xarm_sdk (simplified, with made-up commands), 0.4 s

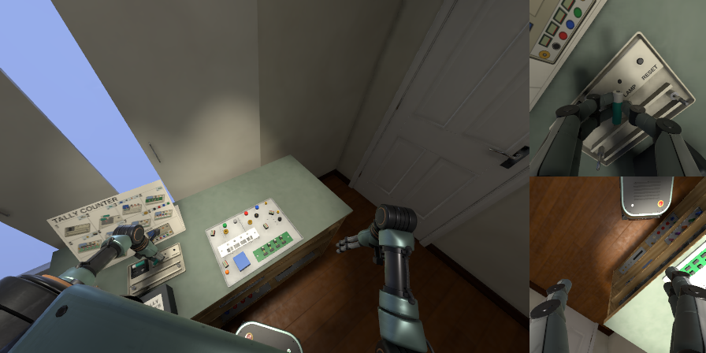R 452 -258 1014, 0 0 -100, 0 100 0, 126, tips 0 -75 146, 12 74 147, -12 74 147. L 300 561 829, 0 0 -100, -10 -99 0, 8, tips 0 12 145, 12 -13 146, -12 -13 147. Base. Head 14 46. Camera 131 21 1664, 68 16 -72, 23 -97 0
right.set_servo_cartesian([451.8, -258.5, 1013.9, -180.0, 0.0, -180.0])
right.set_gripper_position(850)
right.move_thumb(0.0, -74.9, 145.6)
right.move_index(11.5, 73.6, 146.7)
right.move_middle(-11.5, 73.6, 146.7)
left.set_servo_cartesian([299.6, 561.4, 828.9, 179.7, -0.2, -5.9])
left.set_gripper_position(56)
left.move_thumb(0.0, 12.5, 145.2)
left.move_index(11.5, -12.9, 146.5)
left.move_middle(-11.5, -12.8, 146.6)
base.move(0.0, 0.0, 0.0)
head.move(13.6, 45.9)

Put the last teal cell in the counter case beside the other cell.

right.set_servo_cartesian([451.5, -258.9, 1013.8, -180.1, 0.0, -180.0])
left.set_servo_cartesian([299.3, 561.2, 855.1, 179.7, -0.2, -5.9])
left.set_gripper_position(0)
left.move_thumb(0.0, -2.3, 137.9)
left.move_index(11.5, 0.0, 141.5)
left.move_middle(-11.5, -0.3, 141.8)
base.move(0.0, -0.1, 0.0)
